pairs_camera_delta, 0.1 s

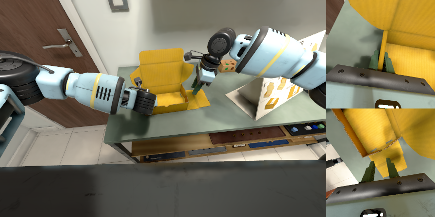R 148 -93 513, -18 56 81, 10 -81 58, 33. L -101 -42 570, -19 -11 98, 98 -6 18, 14. Base. Head -1 55. Camera 469, 0 -57 -82

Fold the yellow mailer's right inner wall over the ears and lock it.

R: position x=+20 y=+4 z=+0 rotation rx=-1.3 ry=+6.8 rz=+8.0 grip=+24 | L: position x=-3 y=+7 z=+15 rotation rx=+1.9 ry=-2.7 rz=+0.4 grip=-4 | base forward=+0 left=+0 turn_left=+0.0 | head pan=+0.0 tilt=-0.1
